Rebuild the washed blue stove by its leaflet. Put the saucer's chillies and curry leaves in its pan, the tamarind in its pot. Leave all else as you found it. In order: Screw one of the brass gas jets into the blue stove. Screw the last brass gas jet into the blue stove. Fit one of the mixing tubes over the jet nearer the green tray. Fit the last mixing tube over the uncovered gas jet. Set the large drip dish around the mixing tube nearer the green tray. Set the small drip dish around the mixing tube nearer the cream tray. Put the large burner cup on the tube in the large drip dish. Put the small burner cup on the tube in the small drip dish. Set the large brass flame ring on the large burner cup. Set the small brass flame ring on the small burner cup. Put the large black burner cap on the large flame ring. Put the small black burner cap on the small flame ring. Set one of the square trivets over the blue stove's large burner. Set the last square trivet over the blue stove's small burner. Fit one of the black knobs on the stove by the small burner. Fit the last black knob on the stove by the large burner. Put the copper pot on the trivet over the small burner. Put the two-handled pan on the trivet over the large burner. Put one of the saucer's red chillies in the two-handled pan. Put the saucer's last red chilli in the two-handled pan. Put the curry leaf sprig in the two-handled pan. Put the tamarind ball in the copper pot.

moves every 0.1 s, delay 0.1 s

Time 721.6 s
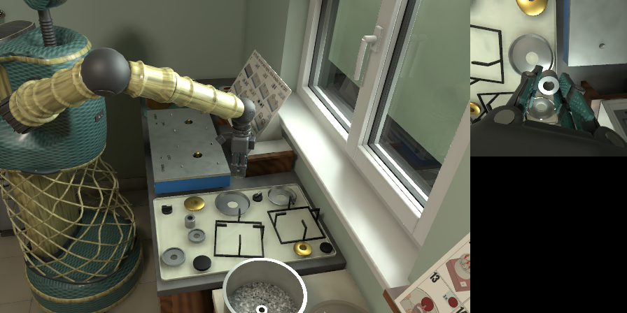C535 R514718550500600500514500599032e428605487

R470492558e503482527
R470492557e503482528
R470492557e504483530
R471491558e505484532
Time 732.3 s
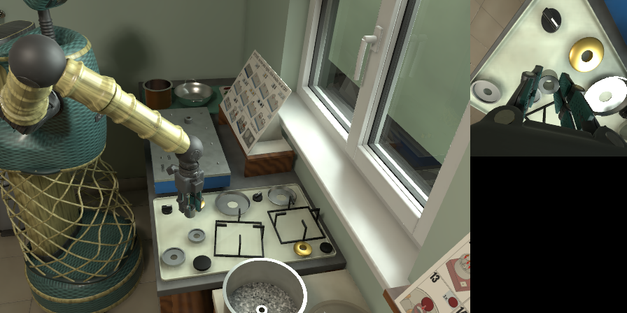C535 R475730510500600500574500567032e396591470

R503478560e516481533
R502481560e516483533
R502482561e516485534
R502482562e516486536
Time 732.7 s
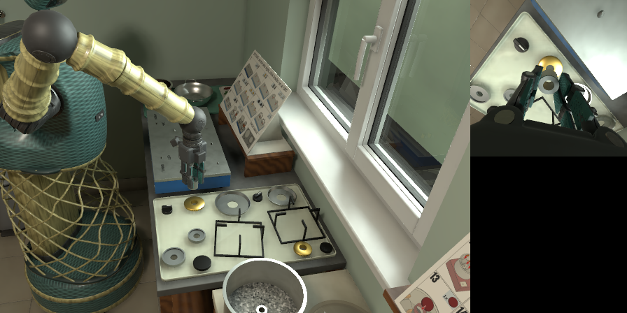C535 R476718537500600499574501567032e403580488

R502482562e515487536
R502481562e515488537
R502482562e514490537
R503486558e514493536
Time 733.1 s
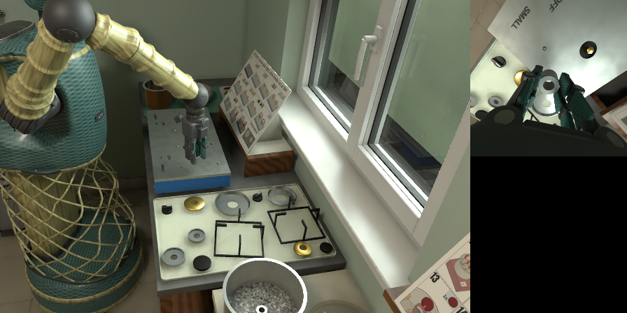C535 R477711560500600498574501567032e408576500

R502500547e517498532
R502514535
R502520519
R501519508
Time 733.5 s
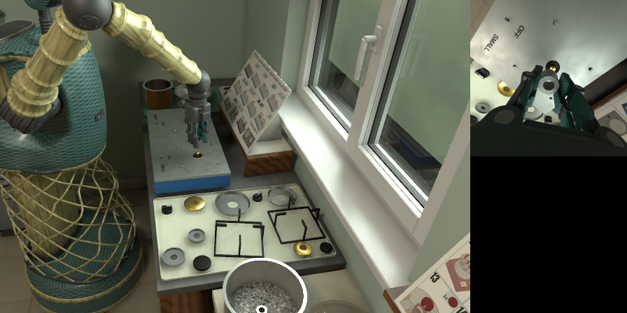C535 R477710580500600498574501567032e415574515

R500511501
hold
hold
hold
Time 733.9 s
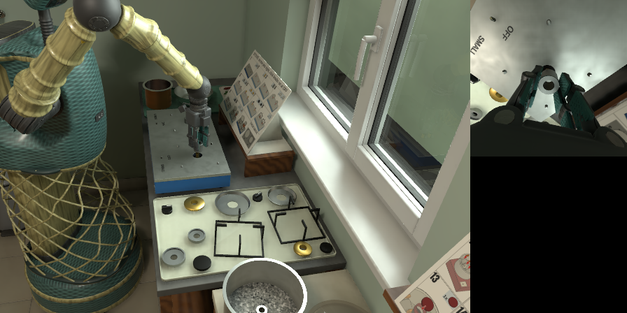C535 R478716582500600499574500567032e418576518

R499500500
R498502499
R498504499
R498505499
R499505500
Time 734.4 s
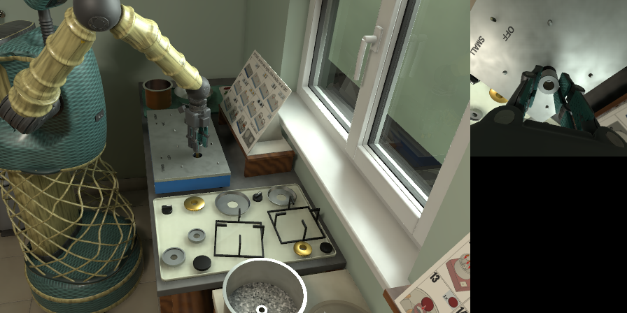C535 R477717582500600499574500567032e419576519

R499505500e504505497
R500506500e504505497
R500506500e504503500
R500505500e503502502
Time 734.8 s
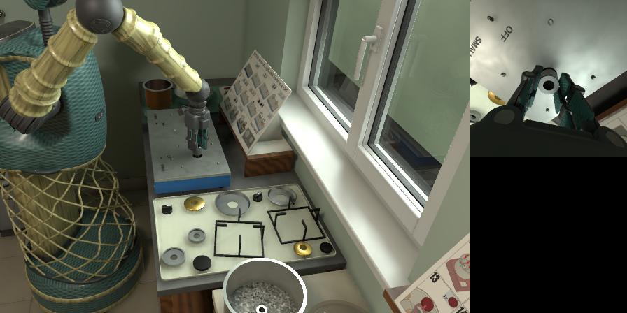C535 R477720582500600499574501567032e420577518

R499505501e503501502
R499506500e503502502
R500505500e503502502
R500505500e503502502
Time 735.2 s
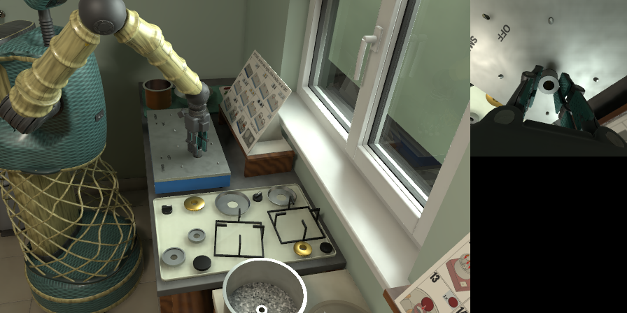C535 R477722582500600499574501567032e421578519

R500505501e503502502
R500505501e503502502
R500505500e503502502
R500504500e502501501
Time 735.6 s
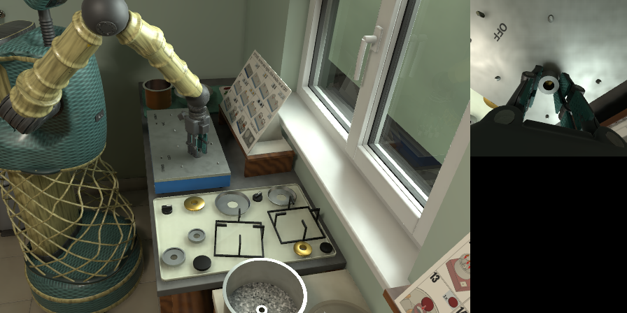C535 R477724582500600499574501567032e423579520

Re501501501
hold
hold
R500500500
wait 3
R500500500500500500513
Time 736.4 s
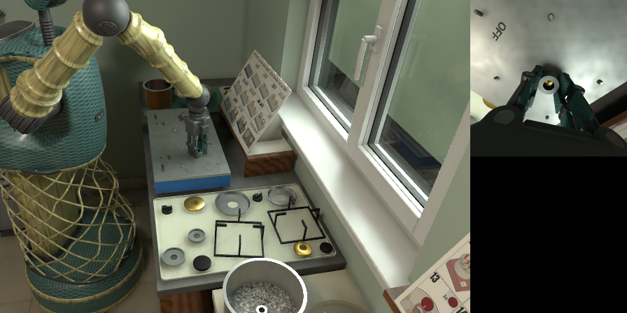C535 R477724582500600499574501567032e423579520

hold
hold
hold
hold
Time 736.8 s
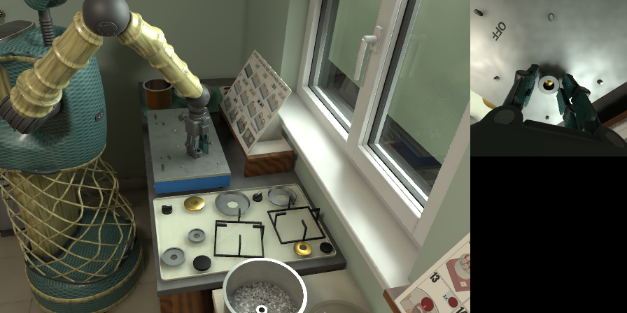C535 R477725582500600499574501567045e423579520

hold
R500493500
R500484500
R503472497500502500500
R508466491501505500503e483492482
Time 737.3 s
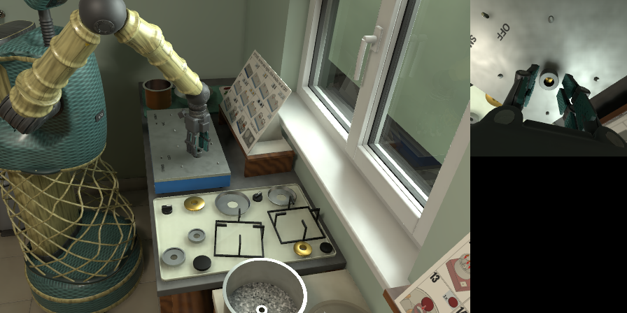C535 R477720581500600499574501567045e421578519

R520476479500510500500e489499480
R532493467500516500500
R539507461500519501500
R541513459500521500500e513515491
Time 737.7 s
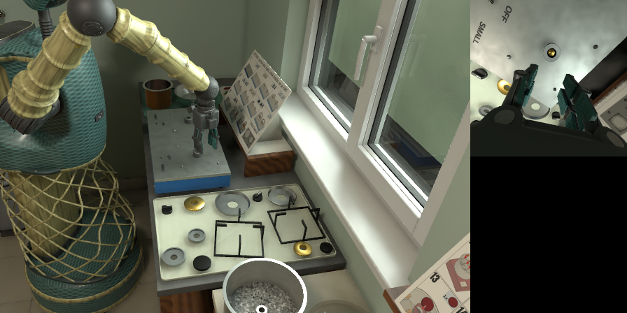C535 R489713569499600500587501550048e418578512

R542516457500521499500e516518491
R542516457500521499500e516518493
R542516458500521500500e517519495
R542516458500522500500e518521495
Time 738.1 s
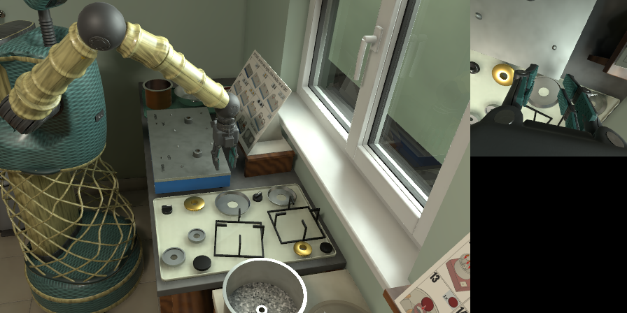C535 R507720551499600501598501520048e425586508

R543517457499522499500e519523496
R541520459499520499500e520525497
R532527468499515499500e520526499
R522532479499511499500e519524500
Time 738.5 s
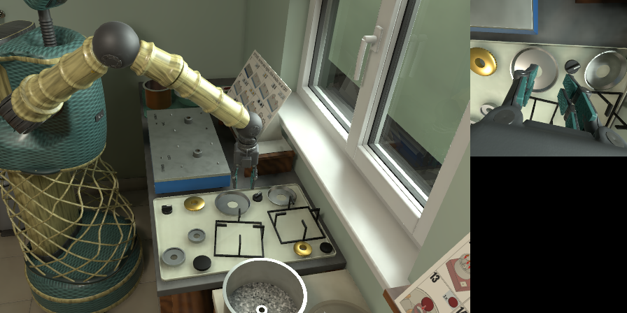C535 R522727535499600501600501494048e431595506

R511530489499506499500e515519502
R504522496500502499500
R500511500
hold
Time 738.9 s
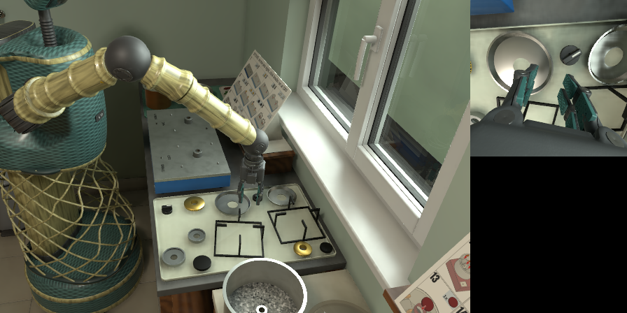C535 R526738531499600501599501486048e437603505

hold
hold
R501507501500500500481
R501514501
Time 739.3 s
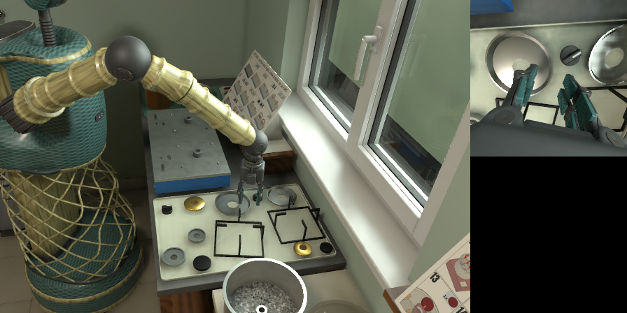C535 R526738531500600500599500486048e438604506

R500517501
R500514501
R500509501
hold
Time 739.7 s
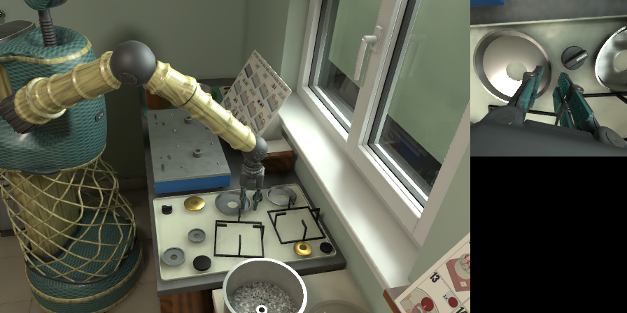C535 R527745531500600500599500486029e440607507

hold
R499499501499500500470
hold
hold
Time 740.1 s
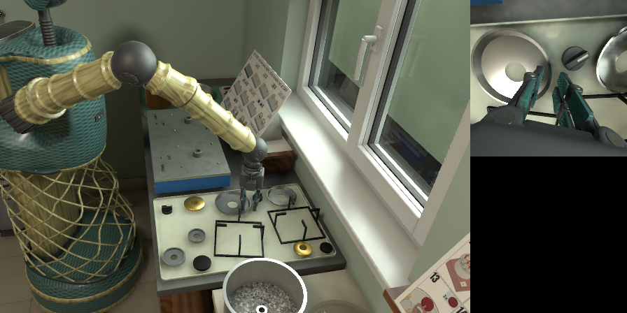C535 R527745532500600500599500486020e441607507

hold
hold
R500501500500500499500
hold
hold
